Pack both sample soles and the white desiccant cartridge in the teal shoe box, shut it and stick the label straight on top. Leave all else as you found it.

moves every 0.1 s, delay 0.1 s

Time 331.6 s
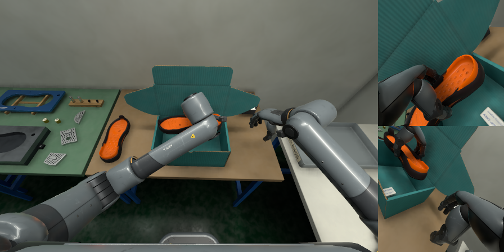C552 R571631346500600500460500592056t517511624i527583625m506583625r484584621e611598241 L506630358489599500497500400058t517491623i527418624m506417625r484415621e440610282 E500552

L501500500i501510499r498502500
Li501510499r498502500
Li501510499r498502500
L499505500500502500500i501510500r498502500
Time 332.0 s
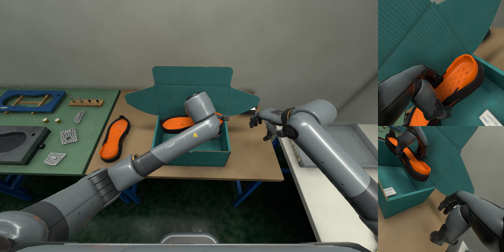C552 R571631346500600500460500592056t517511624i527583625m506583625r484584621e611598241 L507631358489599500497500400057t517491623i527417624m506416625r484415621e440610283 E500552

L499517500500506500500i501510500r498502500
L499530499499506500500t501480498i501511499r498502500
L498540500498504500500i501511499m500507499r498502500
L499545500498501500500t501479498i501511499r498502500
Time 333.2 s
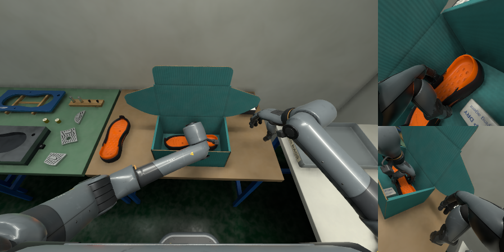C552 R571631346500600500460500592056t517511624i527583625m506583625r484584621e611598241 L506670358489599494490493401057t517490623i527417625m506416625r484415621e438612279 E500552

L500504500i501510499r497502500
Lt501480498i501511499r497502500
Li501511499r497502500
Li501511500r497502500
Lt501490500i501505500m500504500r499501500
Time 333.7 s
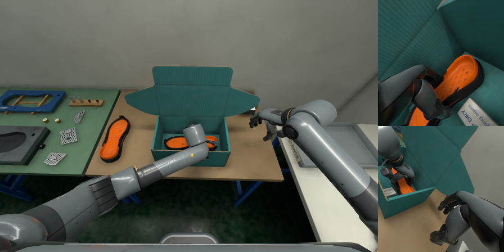C552 R571631346500600500460500592056t517511624i527583625m506583625r484584621e611598241 L506671358489599494490493401057t517490623i527417625m506416625r484415621e438612279 E500552

Lt501500500i500500499m500501500r500501500
Lt500501500i500499500m500499500r500499500
Lt500501500i500498500m500498500r500498500
Lt500501500i500498500m500498500r500497500
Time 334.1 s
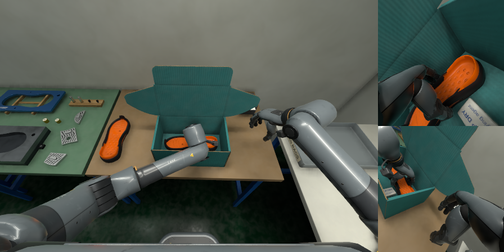C552 R571631346500600500460500592056t517511624i527583625m506583625r484584621e611598241 L506671358489599494490493401063t517494624i527415625m506414625r484413621e438612279 E500552

Lt500501500i500498500m500497500r500497500
Lt500507500i501492500m500491500r499492500
Lt499513499i501487500m500484499r499487500
Lt499514499i501487500m500481498r499487500
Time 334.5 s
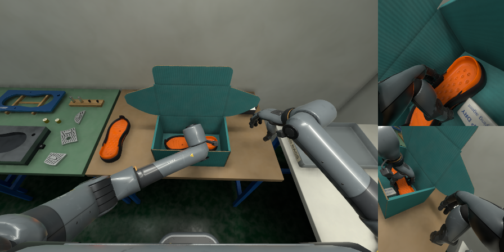C552 R571631346500600500460500592056t517511624i527583625m506583625r484584621e611598241 L506671358489599494490493401078t517501624i528407625m506406625r483405622e438612279 E500552

Lt500508500i501493500m500484498r499494499
Lt500501500m500489498
Lm500494499
Lm500498499
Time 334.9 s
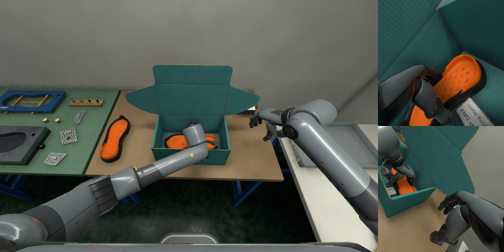C552 R571631346500600500460500592056t517511624i527583625m506583625r484584621e611598241 L506671358489599494490493401096t517508623i529399625m506391623r483399621e438612279 E500552

Lm500501500
Lm500502500r500501501
L500499500m500502501
Lm500503501
Lm500504501
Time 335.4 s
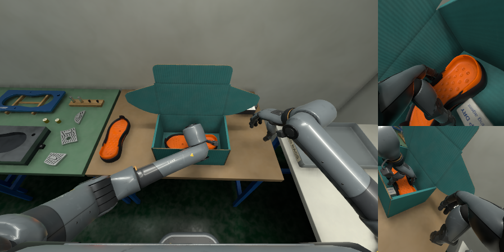C552 R571631346500600500460500592056t517511624i527583625m506583625r484584621e611598241 L506671358489599494490493401094t517507623i529399625m506394624r483399621e438612279 E500552

L500493499m500505500
L500482498
L500469498m500502500
L500457498
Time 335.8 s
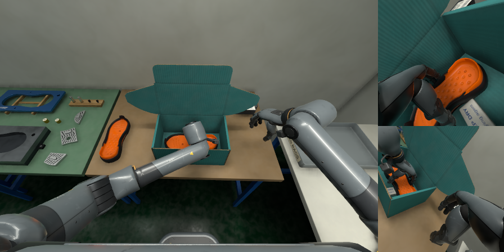C552 R571631346500600500460500592056t517511624i527583625m506583625r484584621e611598241 L506664358490599494490493401092t517507623i529399625m506399624r483399621e437612279 E500552

L500448498e495493509
L500446497e496492511
L496447497499502501500e495492511
L490450497499504500500e491493508
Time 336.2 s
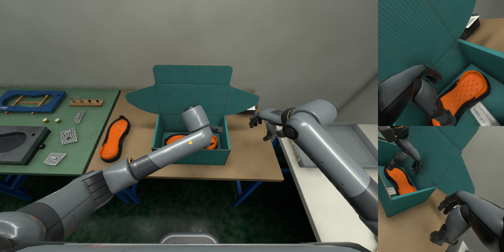C552 R571631346500600500460500592056t517511624i527583625m506583625r484584621e611598241 L505641356489599495489493401092t517507623i528400625m506399624r483399622e435609283 E500552

L479461497500509500500e479494502
L466478497500514500500
L458492497500518500500
L456497496500519499500
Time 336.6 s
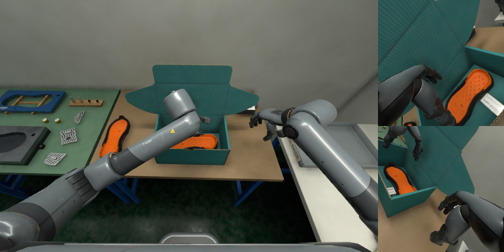C552 R571631346500600500460500592056t517511624i527583625m506583625r484584621e611598241 L493630355489599497470494405092t517507623i528400625m506399624r483399621e422607281 E500552

L456498496500519499500
L457498496500518500500
L457498497500518500500
L457499497500518499500
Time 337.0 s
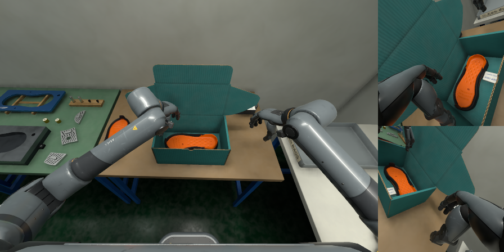C552 R571631346500600500460500592056t517511624i527583625m506583625r484584621e611598241 L474629354489599501445495417092t517507623i528400625m506399624r483399621e404603272 E500552

L456500498500518499500
L456502499501518499500
L456505500501519499500
L456507501500519500500
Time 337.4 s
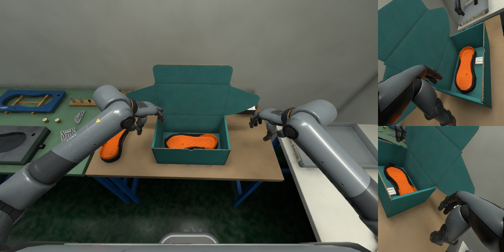C552 R571631346500600500460500592056t517511624i527583625m506583625r484584621e611598241 L453631353492600506422497438092t517507623i528400625m506399624r483399622e391595263 E500552

L455510503500518500500
L455514505500518499500
L454517507500518499500
L453520509500519500500
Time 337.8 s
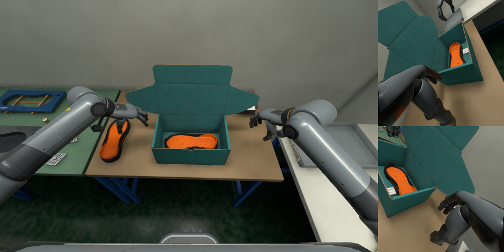C552 R571631346500600500460500592056t517511624i527583625m506583625r484584621e611598241 L436636355495600508409499458092t517507623i528400625m506399624r483399622e385588261 E500552

L454523510500519500500
L454526511500518499500
L456526511500517499500
L457526511501517500500
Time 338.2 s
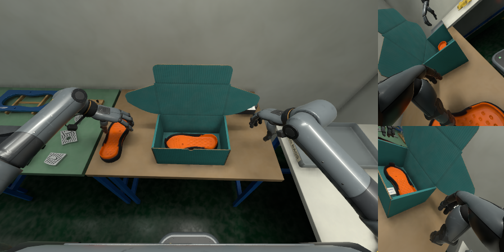C552 R571631346500600500460500592056t517511624i527583625m506583625r484584621e611598241 L415648361499600510401500487092t517507623i528400625m506399624r483399622e388588267 E500552

L464522510501514501500
L474516507500510501500
L484509504500506501500
L493504501500503501500
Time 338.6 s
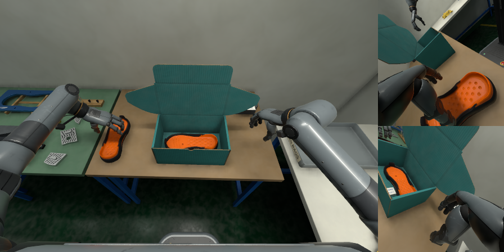C552 R571631346500600500460500592056t517511624i527583625m506583625r484584621e611598241 L405654363501599510400501500092t517507623i528400625m506399624r483399622e393587277 E500552

hold
hold
hold
L500510500500500500500
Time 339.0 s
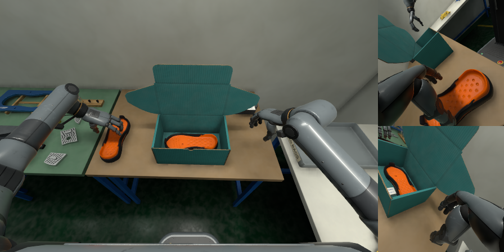C552 R571631346500600500460500592056t517511624i527583625m506583625r484584621e611598241 L405654363500599510400500501092t517507623i528400625m506399624r483399622e393587277 E500552

L500521500500501500500
L500524500
L500522500500501500500
L500521499
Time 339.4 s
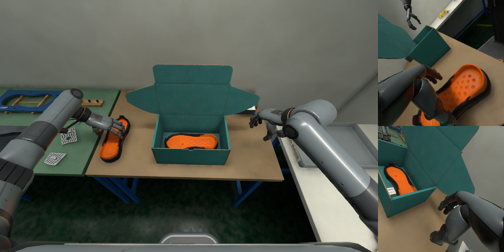C552 R571631346500600500460500592056t517511624i527583625m506583625r484584621e611598241 L405663363500599510400500502092t517507623i528400625m506399624r483399622e397589280 E500552

L500520499
L500518500
L501515500
L500509500
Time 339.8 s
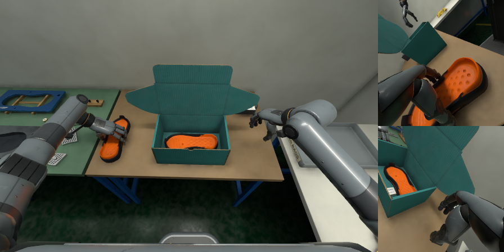C552 R571631346500600500460500592056t517511624i527583625m506583625r484584621e611598241 L405671363500599510400500502092t517507623i528400625m506399624r483399622e402591284 E500552

hold
hold
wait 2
Lt500495500i500503500m500503500r500501500
Lt500490500i499508500m500509500r501507500
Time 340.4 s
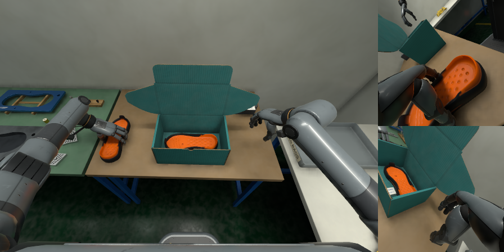C552 R571631346500600500460500592056t517511624i527583625m506583625r484584621e611598241 L405672363500599510400500502090t517506623i528400625m506399624r483399621e402591284 E500552

Lt500486500i499512500m500513500r500499500
Lt500490501i499511500m500513501
Lt500492501i500501500m500501500r500501500
Lt501480501i500507501m500504500r500501500
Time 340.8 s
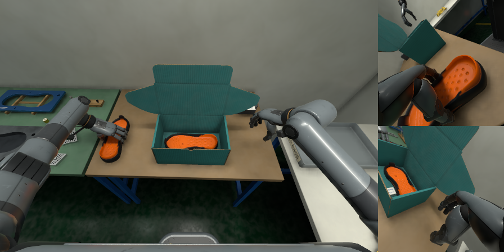C552 R571631346500600500460500592056t517511624i527583625m506583625r484584621e611598241 L405672363500599510400500502077t517501623i528408625m506407625r483399621e402591284 E500552

Lt502468498i499512501m500506499r500503500
Lt502467498i499517501m500509500r500504500
Lt502468497i499519500m500512499
Li499520500m500513499r500504501
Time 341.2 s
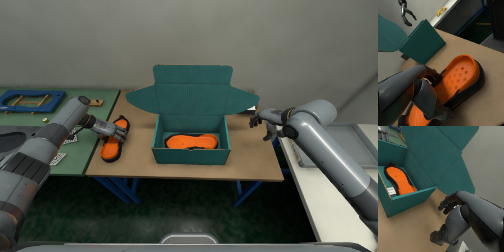C552 R571631346500600500460500592056t517511624i527583625m506583625r484584621e611598241 L405672363500599510400500502070t516494624i528408625m506407625r483402621e402591284 E500552

Lr500505501
hold
hold
L500488500t503470495i499519499m500513499
L500474499t503469495i499520499m500513499
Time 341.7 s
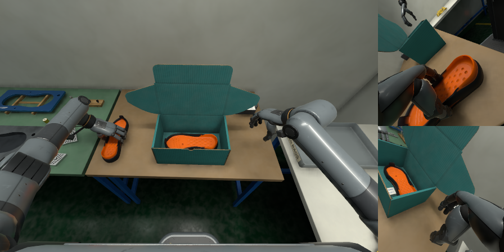C552 R571631346500600500460500592056t517511624i527583625m506583625r484584621e611598241 L405670363500599510400500502063t516490624i527412625m506410624r483406622e401591283 E500552

L499463494501496500500
L500458487501491500500
L502457480500486500500e465490455
L506460476500483499500
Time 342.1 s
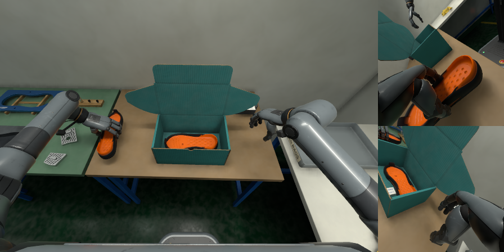C552 R571631346500600500460500592056t517511624i527583625m506583625r484584621e611598241 L405653358498599511401499490058t515488624i527414625m506412625r483407622e388588268 E500552

L515466477500482499500t504473495i499517498r500501499
L525472480500482499500t504475495i499517498
L534476483500482499500t504476496i499516499
L539478484500482499500t504479497i499514499m500509499r500503500
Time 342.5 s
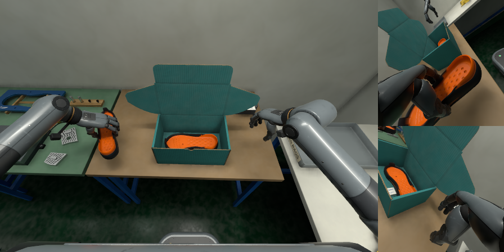C552 R571631346500600500460500592056t517511624i527583625m506583625r484584621e611598241 L416640348495599510408500460057t516487624i527415625m506414625r483408621e380583251 E500552

L541478485500482499500t503481497i499513499m500508499
L541479485500482499500t503483498i499512499m500507499
L542480487500482500500t502484498i500511499r500502500
L543483489500482500500t502484498m500506499
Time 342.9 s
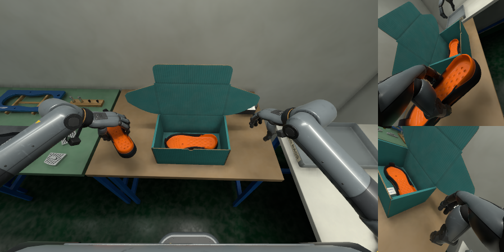C552 R571631346500600500460500592056t517511624i527583625m506583625r484584621e611598242 L431632343493599508420499440057t517488624i527415625m506414625r484411621e378582245 E500552

L545486493500482499500r500502500
L547489497500481499500
L549492503501481500500t502480497i500512499m500507499r500503500
L551496508501482500500
